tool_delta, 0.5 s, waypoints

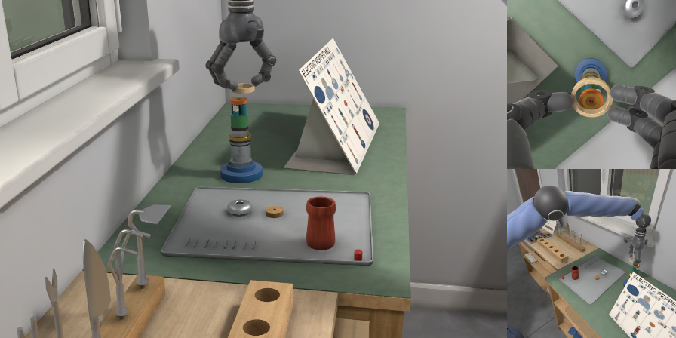R -37 407 1550, -1 100 0, -88 -1 -47, 45, tips 0 -35 159, 15 32 160, -15 32 160. Base. Camera 647, -1 37 93, 100 3 0

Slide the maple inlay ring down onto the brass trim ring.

R478501509501499500485t500504499i500496498m500497499 B500500500
